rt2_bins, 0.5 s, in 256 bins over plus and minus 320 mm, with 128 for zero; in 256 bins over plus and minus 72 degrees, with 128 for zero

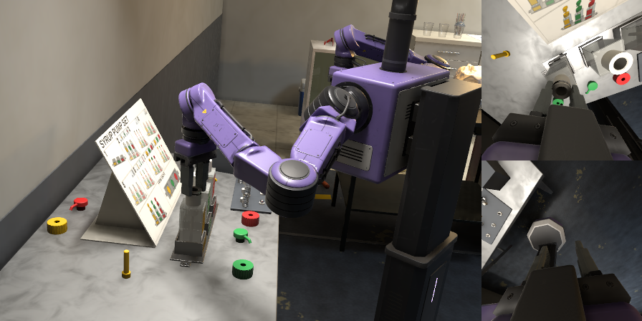R 339 -269 263, 0 0 -100, -2 -100 0, 52. L 301 442 169, 0 0 -100, -2 -100 0, 36. Base. Camera -546 1338 705, 58 -73 -35, -76 -64 8

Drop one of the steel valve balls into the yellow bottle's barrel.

0 128 128 128 128 128 128 114 128 128 132 128 128 128 114 128 128 128
